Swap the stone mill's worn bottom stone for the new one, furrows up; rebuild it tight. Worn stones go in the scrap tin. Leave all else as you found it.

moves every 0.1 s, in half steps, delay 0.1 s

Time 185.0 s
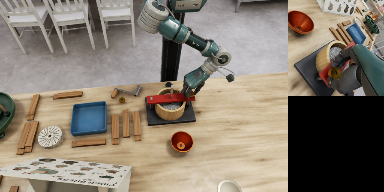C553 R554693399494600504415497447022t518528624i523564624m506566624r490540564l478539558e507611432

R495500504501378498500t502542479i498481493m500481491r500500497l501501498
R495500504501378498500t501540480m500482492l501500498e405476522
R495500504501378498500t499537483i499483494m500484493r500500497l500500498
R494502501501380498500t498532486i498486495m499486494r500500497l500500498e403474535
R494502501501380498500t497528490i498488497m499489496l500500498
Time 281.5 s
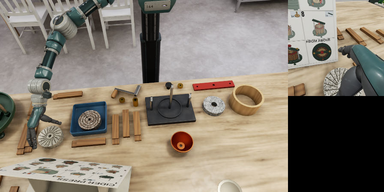C553 R388707356538585465439494421096t499476616i523619618m504622623r487619617l467615595e402645471

R494508520500480500500
R491518523500474500500
R494524520499476502500
R501532513497486501500
R503534507
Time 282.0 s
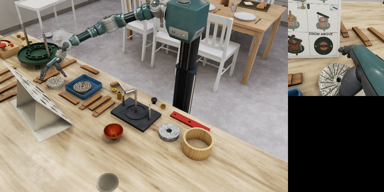C540 R360745589513586450406494466096t499476616i523619618m504622623r487619617l467615595e448682659

R504528501
R504518501
R506508501
hold
hold
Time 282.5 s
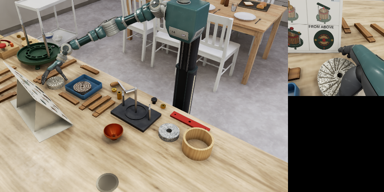C540 R361751589513585450406494465096t499476615i523619618m504622623r487619617l467615595e449686654

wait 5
Rt501509504m500486503r501486505
R508496501t503520508m500480505r500481507
Rt505525508m500482504r500481506
R506496501t505531507m500487501r500486502
Rt504539505m500486500r501486502
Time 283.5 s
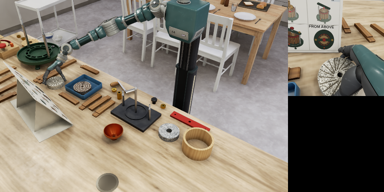C540 R361751589513585450406494465096t502487621i523619618m504607626r487605622l467615595e449686654

R504496499500500500500t500545504m500485501r501485502
Rt498543503r501484503
Rt497541502m500483501r501483503
Rt497538502m500481502r502481503
R506496501t497537502m501480502
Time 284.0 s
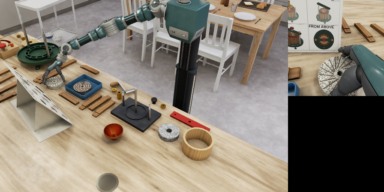C540 R361751589514585450406494465096t504492623i523619618m503610625r486608621l467615595e449686654

hold
hold
R506484501
R506472501
R506454501
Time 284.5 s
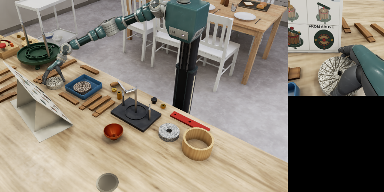C540 R361751589514586450406495465096t503492622i523619618m504610625r486608621l467615595e449685654

R506442503e489468528
R506428503
R504424503
R506436501
R506458501
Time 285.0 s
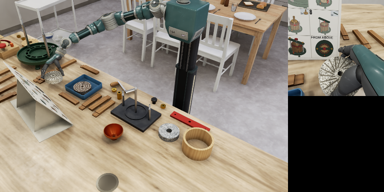C540 R361737589513585449406494465096t502492622i523619618m504609625r486608621l467615595e447678663

R506476499
hold
hold
hold
B500504500
B500515500
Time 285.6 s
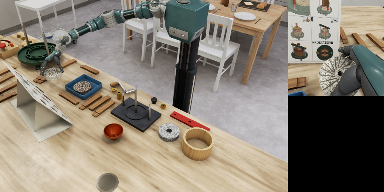C540 R361733589513585449406494465096t502492622i523619618m504609626r486608621l467615595e447675666

R506492501502500502500 B499531500
B499547501
B498557501
B498561501
B498559501
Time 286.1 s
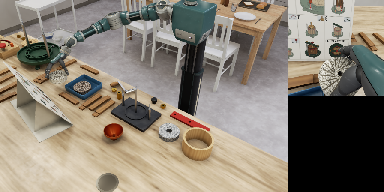C540 R377732577513586450407494465096t502492622i523619618m504609626r486608621l467615595e465675652

B499551501
B499538500
B500522500
hold
hold
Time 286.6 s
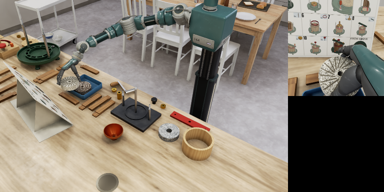C540 R394733564513586450407494465096t502492622i523619618m504609626r486608621l467615595e479675641

hold
R506492499
hold
hold
hold
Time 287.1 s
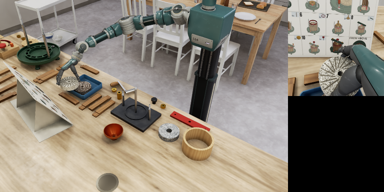C540 R393733565513586450407494465096t502492622i523619618m504609626r486608621l467615595e478675642

hold
hold
hold
R522482495
R541468487500498500500
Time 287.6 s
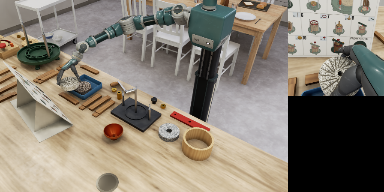C540 R393733565513586450407494465096t502492622i523619618m504609626r486608621l467615595e479675641

R564450478500496500500
R579438472502494500500
R586430467502492502500
R588430464502492500500
R586430465500490500500
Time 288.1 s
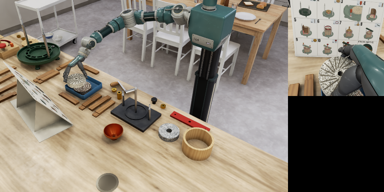C540 R408722559515586451408494461096t502492622i523619618m504609626r486608621l467615595e480667652

R588432464500490500500
R588434464500490500500
R590436462500490500500
R592444462500488500500
R598450459500488500500
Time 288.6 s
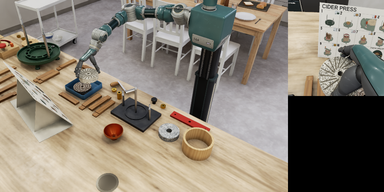C540 R429706549519586452412494454096t502492622i523619618m504609626r486608621l467615595e481661658

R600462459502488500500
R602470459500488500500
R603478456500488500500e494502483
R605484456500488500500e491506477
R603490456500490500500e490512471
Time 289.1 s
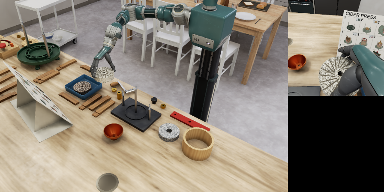C540 R454698539524586454417494445096t502492622i523619618m504609626r486608621l467615595e480661656

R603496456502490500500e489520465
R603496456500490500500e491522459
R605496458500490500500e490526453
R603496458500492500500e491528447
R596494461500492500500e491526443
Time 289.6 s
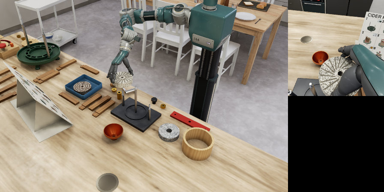C540 R482697526529585457422494438096t502492622i523619618m504609626r486608621l467615595e477667643

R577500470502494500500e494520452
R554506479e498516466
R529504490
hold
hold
